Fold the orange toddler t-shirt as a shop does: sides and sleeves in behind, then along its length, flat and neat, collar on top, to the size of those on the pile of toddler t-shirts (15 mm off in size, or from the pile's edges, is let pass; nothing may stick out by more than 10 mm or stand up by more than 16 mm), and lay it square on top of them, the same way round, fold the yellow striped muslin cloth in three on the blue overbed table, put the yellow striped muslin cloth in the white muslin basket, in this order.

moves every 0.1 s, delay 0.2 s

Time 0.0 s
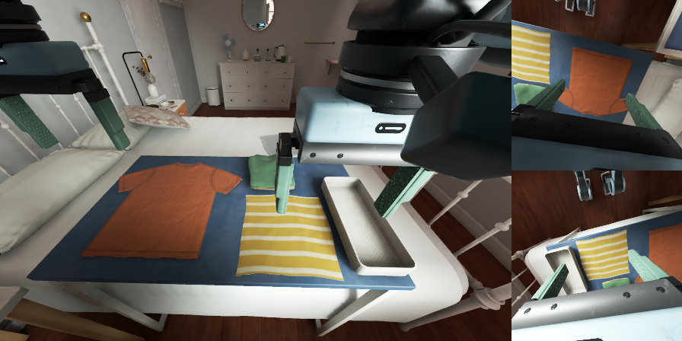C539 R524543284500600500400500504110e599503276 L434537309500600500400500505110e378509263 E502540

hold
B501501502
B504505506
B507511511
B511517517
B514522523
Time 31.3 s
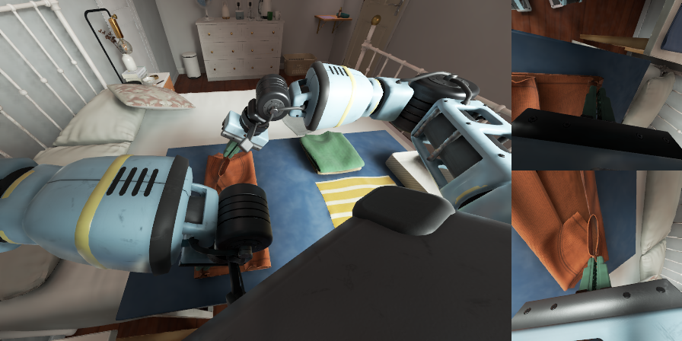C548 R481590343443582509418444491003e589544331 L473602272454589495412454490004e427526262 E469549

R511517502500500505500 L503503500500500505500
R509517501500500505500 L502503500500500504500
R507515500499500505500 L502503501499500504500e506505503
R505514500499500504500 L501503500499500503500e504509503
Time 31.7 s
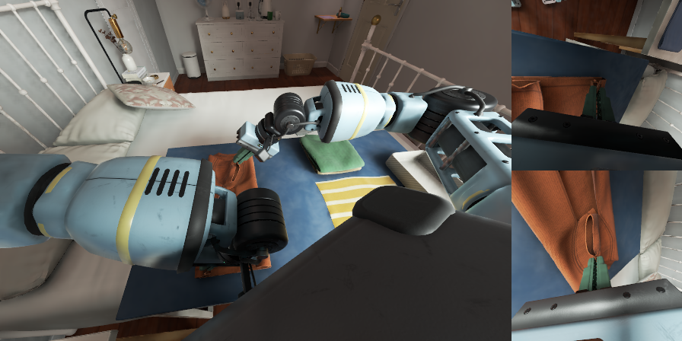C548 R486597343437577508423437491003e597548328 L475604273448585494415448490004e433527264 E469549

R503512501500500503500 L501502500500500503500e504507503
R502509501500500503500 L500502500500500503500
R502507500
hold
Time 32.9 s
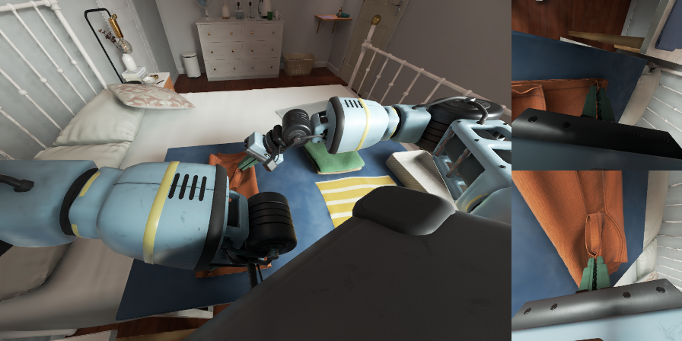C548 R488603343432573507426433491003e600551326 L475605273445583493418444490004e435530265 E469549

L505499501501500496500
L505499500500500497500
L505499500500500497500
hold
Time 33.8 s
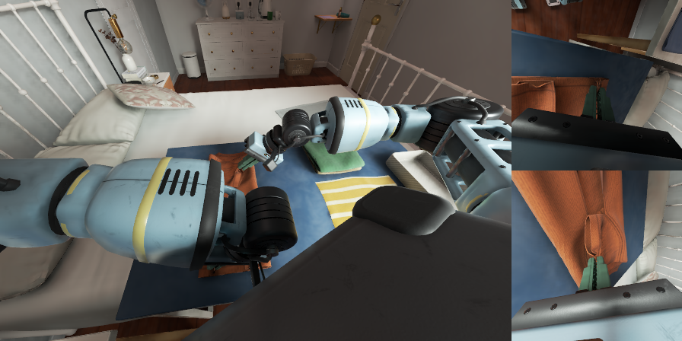C548 R488603343432573507426433491003e600551326 L478604273451587494414450489004e434530265 E469549

R508491501501500497500 L505493501500500497500
R511495502500500495500 L508494501501500496500
R513497502500500493500 L510496502501500495500
R515497501501500492500 L513497502501500493500
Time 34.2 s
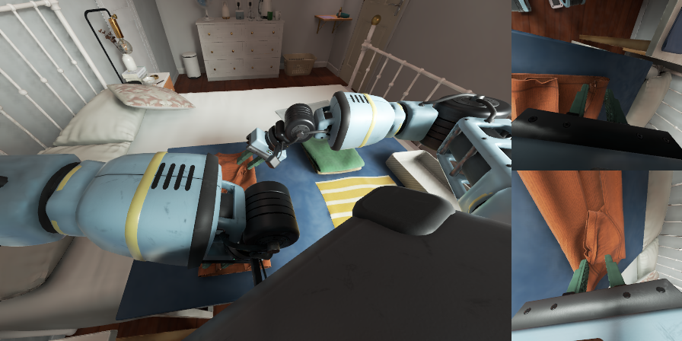C548 R492600344436577508423437491030e602549325 L480602273454589494412454489030e433529264 E469549

R517497501501500490500 L514498502501500492500
R518497502501500488500 L515497501501500491500
R517493502502500487500 L514493502501500491500
R516489502502500487500 L511489502501500491500
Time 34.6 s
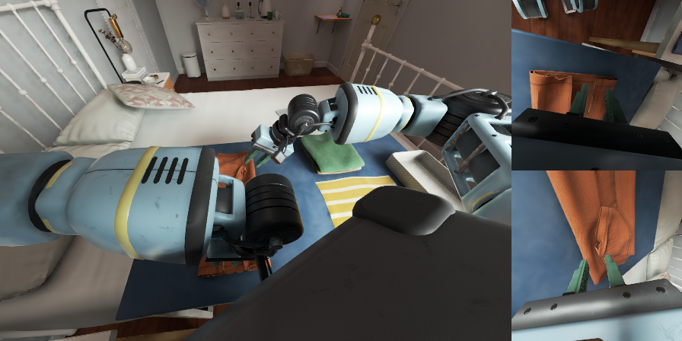C548 R499598345448585509415449490030e603546325 L487600274465594496407465489030e432530264 E469549

R514485501501500486500 L508485501501500491500
R511482501501500486500e489484506 L506482500501500491500
R508481501501500486500 L503482500501500491500
R506484500501501487500 L501484500501500491500
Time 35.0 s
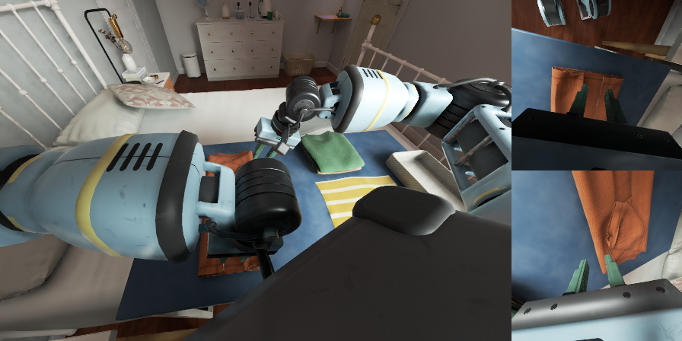C548 R505593345466593512406467489030e600541327 L490594275478597497403478488030e427529263 E469549

R503491500501500492500 L499491500
L499497500500500498500
hold
R500500500
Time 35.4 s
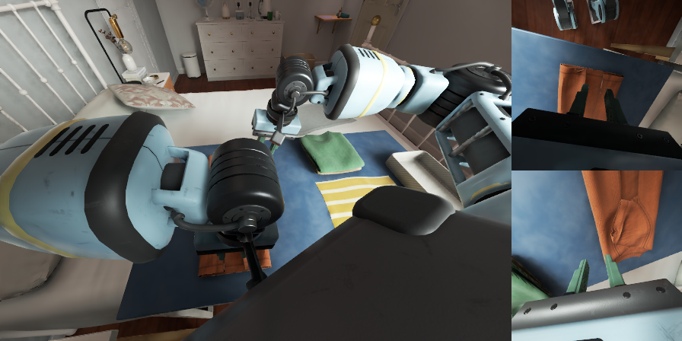C548 R507588346478597513403479488030e596538329 L491590275486599498402486488030e423528261 E469549

R499500500500501500480 L500500500
R498500499499504499500
R496500499499508499500
R494500499498510499500
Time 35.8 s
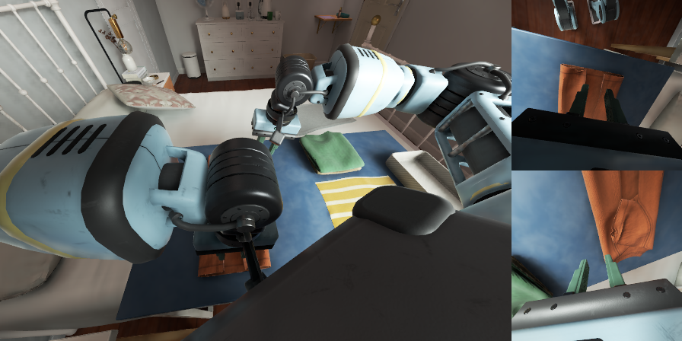C548 R506588346479597513402480491030e595538329 L491590275486599498402486488030e423528261 E469549

R494500498498511499500
R494500498498513498500
R494500498498513498500
R493501498498514498500
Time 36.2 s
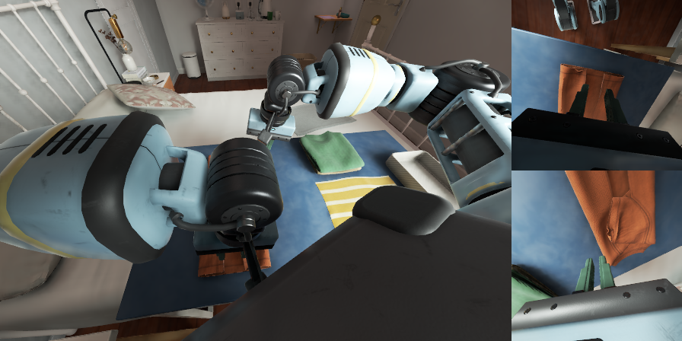C548 R504588345483598514402482508010e590537331 L491590275486599498402486488030e423528261 E469549

R493501498498514499500
R492501498498515498500
R492501499497516498500
R492501498497516498500e486494503
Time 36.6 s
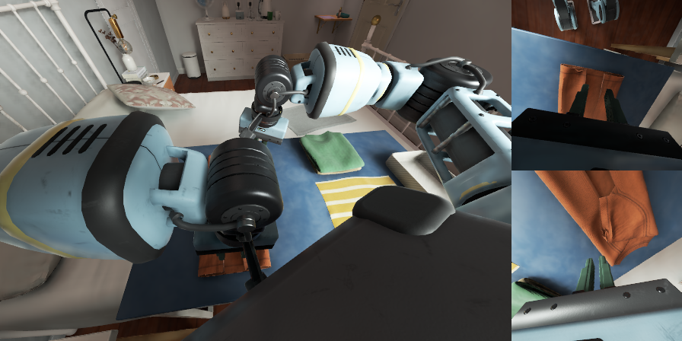C548 R501589344489598514406485530010e584537332 L491590275486599498402486488030e423528261 E469549

R493501498497516498500e485495503
R492501498497517498500
R492503498497518498500
R491499498498517498500
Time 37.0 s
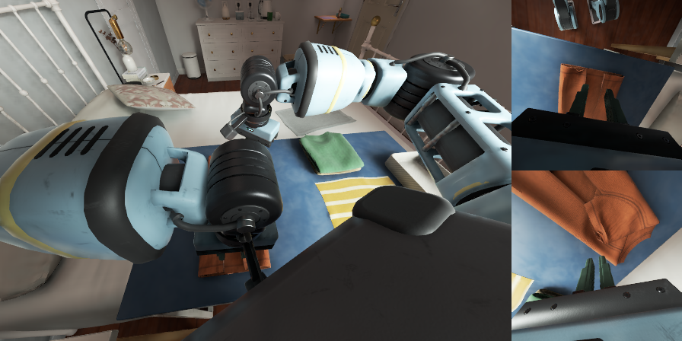C548 R498589343495599511416490553010e577535334 L491590275486599498402486488030e423528261 E469549

R492502498497517498500
R493502498497517498500
R493502498497517498500
R493503498498516498500
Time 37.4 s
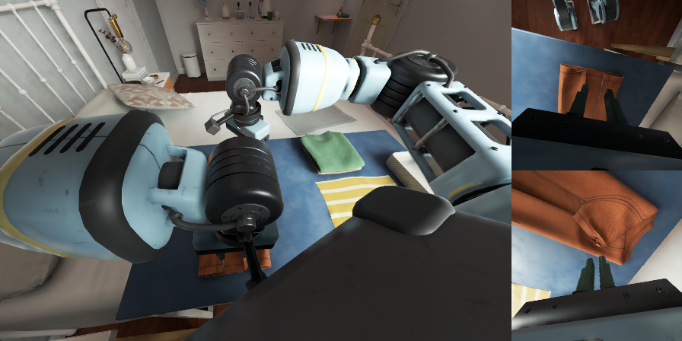C548 R494589342501600507432495574010e571535335 L491589275486599498402486488030e423528261 E469549

R493504499500515497500
R493505499500515497500
R493506498500514498500
R494507498500513498500
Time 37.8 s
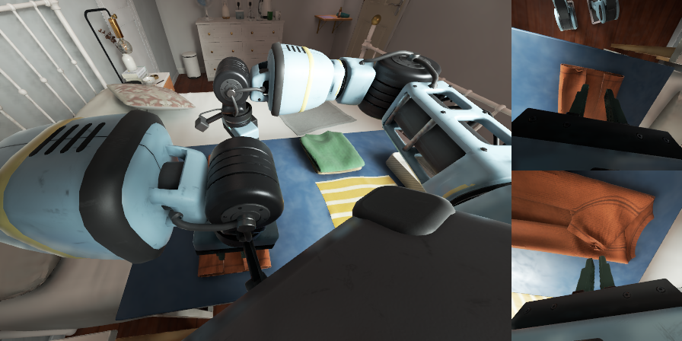C548 R491591342506600505452499588010e564536335 L491589275486599498402486488030e423528261 E469549

R494507499500512498500
R494507499500512498500
R495508499501511498500e489500500
R496508499501510498500e491499500 Le501496501
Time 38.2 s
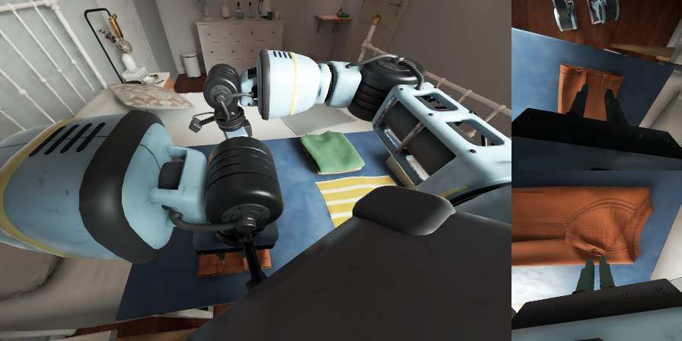C548 R488594341510599503470500595010e560537335 L491589275486599498402486488030e423528261 E469549

R496506500500510499500
R496506500500510499500
R497508499500508498500
R497503499500504499500
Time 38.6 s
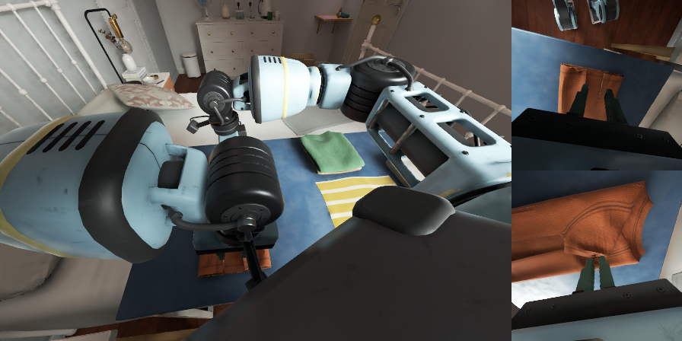C548 R487597341513599502485500599010e556537335 L491589275486599498402486488030e423527260 E469549

R499501500
hold
hold
hold
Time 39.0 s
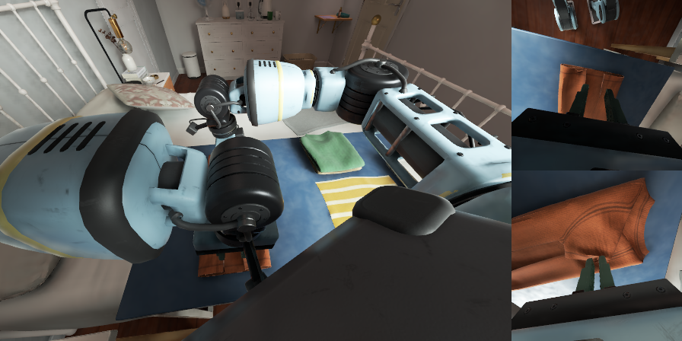C548 R486598341514599502488500599010e555538335 L491589275486599498402486488030e423527260 E469549

R500502500
R500504500
R501505500
R501505500
R501506500
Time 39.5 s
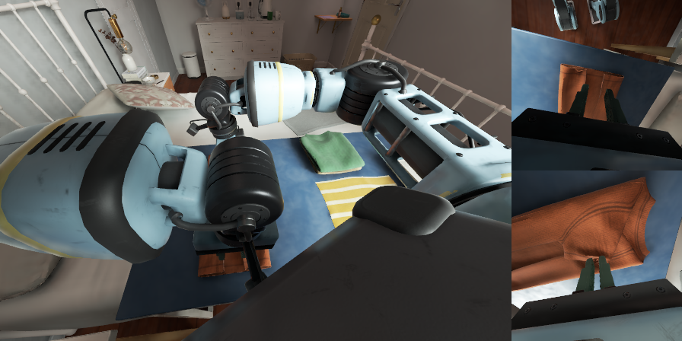C548 R486599341514599502488500599010e555539335 L491589275486599498402486488030e423527260 E469549

R501506500
R501506500
R501506500
R502505500
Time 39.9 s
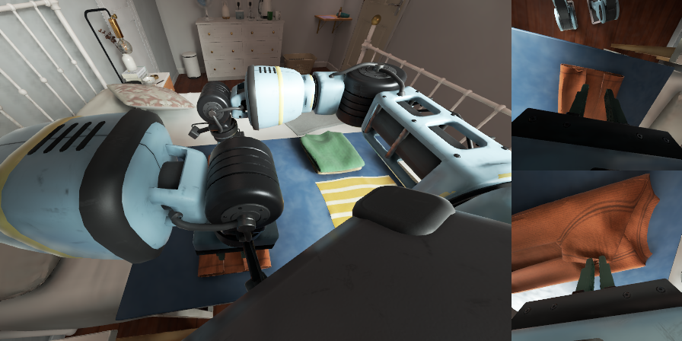C548 R487602341514599502488500599010e555540335 L491589275486599498402486488030e423527260 E469549

R503505500
R503505500
R503504500
R503504500
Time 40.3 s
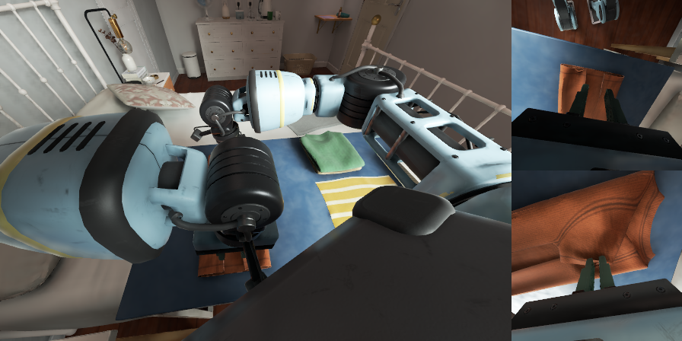C548 R488604341514599502488500599010e556541335 L491589275486599498402486488030e423527260 E469549

R504504501
R504505501
R504504500
R503503500
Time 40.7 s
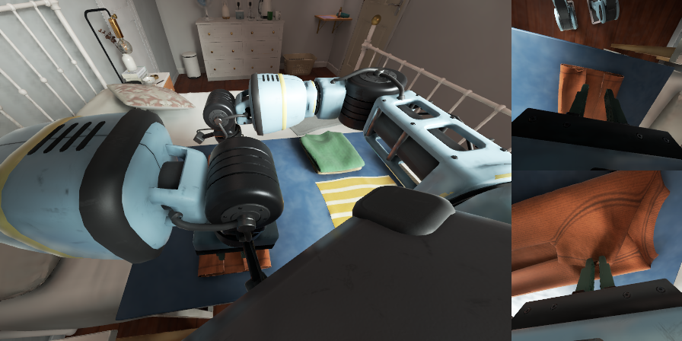C548 R489606341514599502488500599010e558542335 L491589275486599498402486488030e423527260 E469549

hold
hold
hold
hold
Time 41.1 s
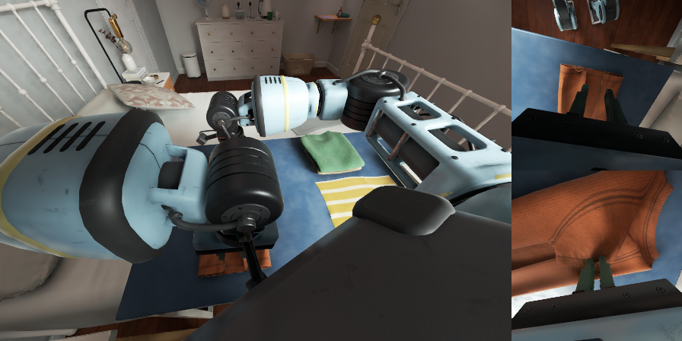C548 R490607341514599502488500599010e558542335 L491589275486599498402486488030e423527260 E469549

R500495500
R501490500500500501500
R503486500500500502500
R504484500500500503500
R505483500499500505500
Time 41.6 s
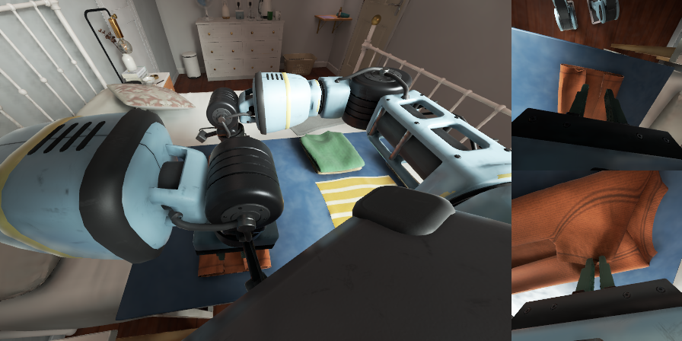C548 R491603341513599502488500599010e560541335 L491589275486599498402486488030e423527260 E469549

R506483498499500507500
R507484497499500508500
R507485495499500508500
R508488494499500507500
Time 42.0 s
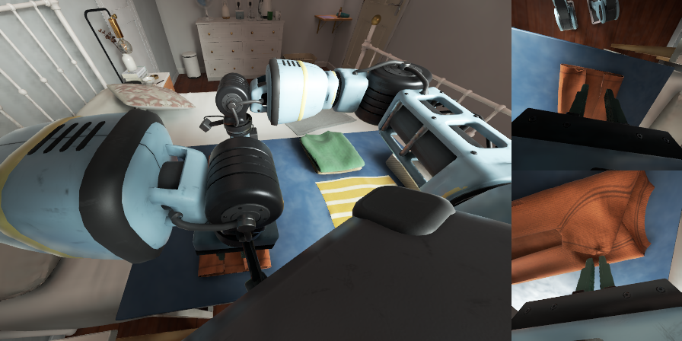C548 R493596340503600501488500599010e568538335 L491589275486599498402486488030e423527260 E469549

R508491494499500507500
R506494495499500506500
R505496496500500504500
R503498497
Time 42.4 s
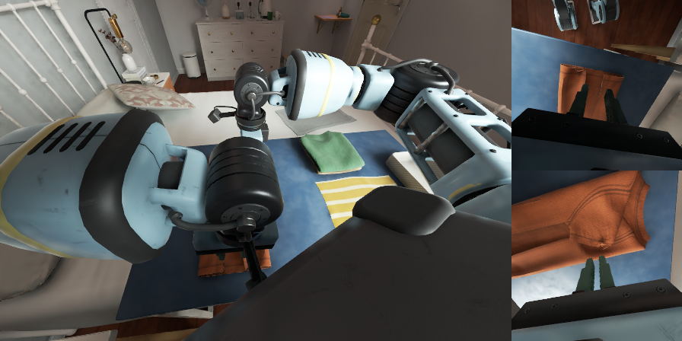C548 R496592338493600499488500599010e577538334 L491589275486599498402486488030e423527260 E469549

R501499499
hold
hold
B500500499
B498502491
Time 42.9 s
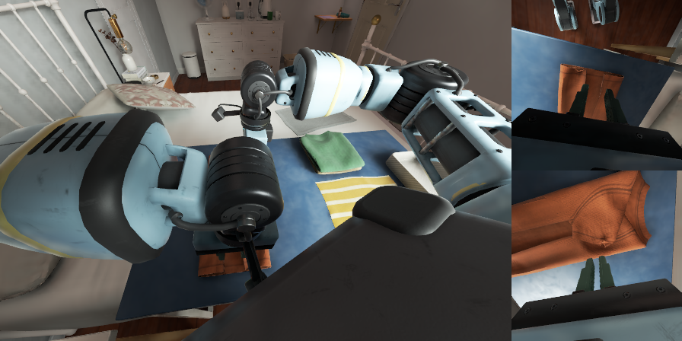C548 R497591337491600499488500599010e579538334 L491589275486599498402486488030e423527260 E469549

B496506477
B494510461
B493514447
B491517437
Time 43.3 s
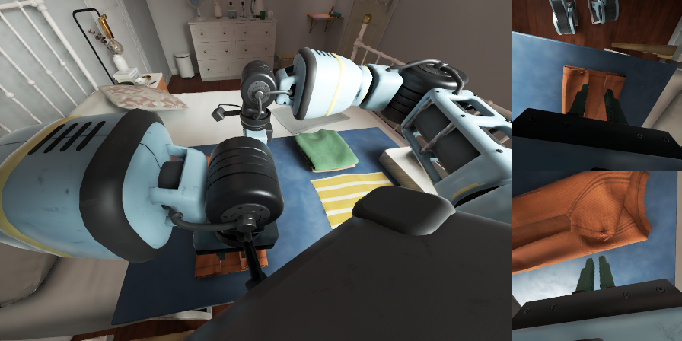C548 R497591337491600499488500599010e579538333 L491589275486599498402486488030e423527260 E469549

B490518432
B490518432
B491517436
B492515444
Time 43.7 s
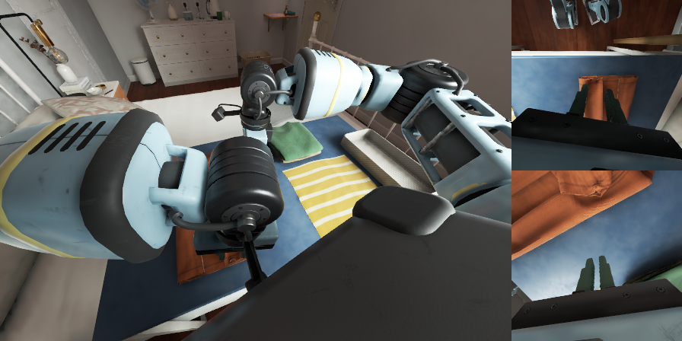C548 R497591337491600499488499599010e579538334 L491589275486599498402486488030e423527261 E469549

B494512456
B496507471
B498503488
hold
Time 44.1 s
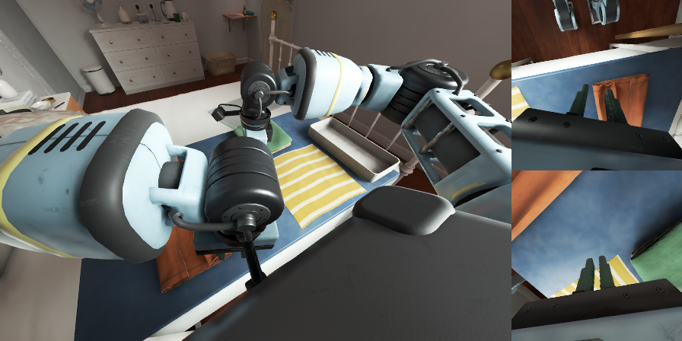C548 R497591337491600500488499599010e579538334 L491589275486599498402486488030e423527261 E469549

hold
hold
hold
R498499498500499501524 L496499498500497499504
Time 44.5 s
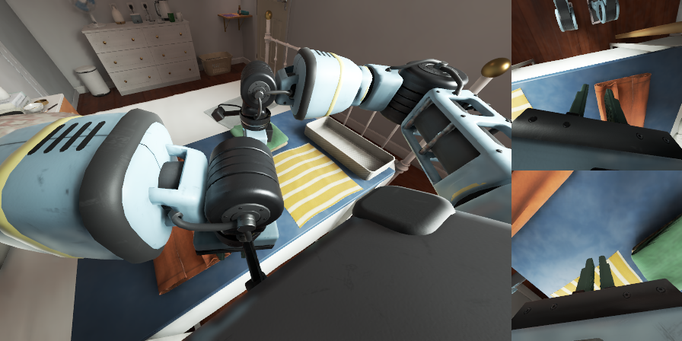C548 R497591337491600499488500599010e579538334 L491589275486599498402486488030e423527260 E469549

R495497495500498501500 L492499497500494499500
R494497494499497502500 L490499496499493499500
R494497494499497502500 L490499495499493498500
R495497493500497502500 L490498495500492498500
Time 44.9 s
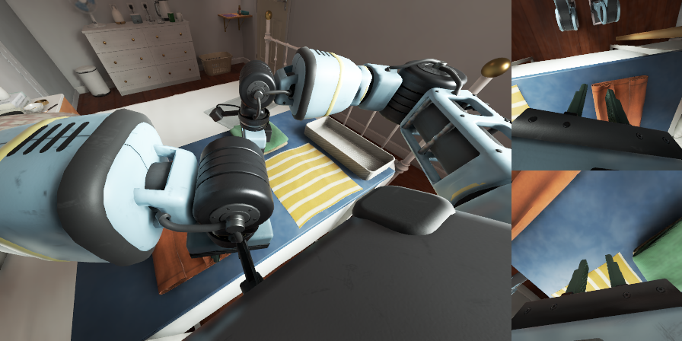C548 R495590335489599499485500599034e578538334 L488589274488599497403487481034e420527259 E469549

R494496492500497502500 L489498495500492498500
R494496492499497502500 L488499496499491498500
R494497492499496502500 L488499496499490498500
R494498492500496503500 L489499495500490498500
